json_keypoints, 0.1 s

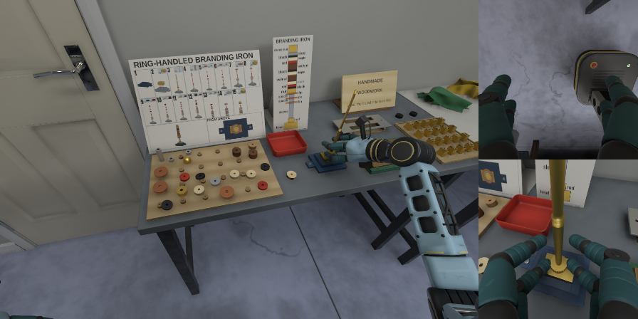R 569 -406 849, 79 25 -55, 30 -95 0, 26, tips 19 -21 131, 19 21 131, -19 18 132, -19 -17 133. L 250 369 789, 0 0 -100, 0 -100 0, 112, tips 19 66 131, 19 -66 131, -19 -66 131, -19 66 131. Base. Head -12 45. Camera 130 -17 1302, 69 -15 -71, -21 -98 0
{"right": {"points": [474.2, -435.8, 915.4, 562.5, -383.9, 848.8, 576.3, -427.8, 848.8], "thumb": [18.6, -21.3, 131.0], "index": [18.6, 20.9, 131.1], "middle": [-18.6, 17.8, 132.2], "ring": [-18.6, -17.0, 132.6]}, "left": {"points": [250.8, 369.5, 908.6, 250.5, 303.6, 788.7, 250.5, 435.3, 788.5], "thumb": [18.6, 66.1, 131.0], "index": [18.6, -66.1, 131.0], "middle": [-18.6, -66.1, 131.0], "ring": [-18.6, 66.1, 131.0]}, "base": [0.0, 0.0, 0.000], "head": [-0.208, 0.784]}

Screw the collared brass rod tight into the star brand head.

{"right": {"points": [470.1, -387.8, 915.8, 574.0, -383.4, 851.6, 565.5, -428.9, 851.4], "index": [18.6, 21.0, 131.2], "middle": [-18.6, 7.9, 129.1], "ring": [-18.6, -7.8, 129.9]}, "left": {"points": [250.8, 369.6, 908.6, 250.6, 303.6, 788.7, 250.6, 435.3, 788.5]}, "base": [-0.1, 0.0, -0.001]}
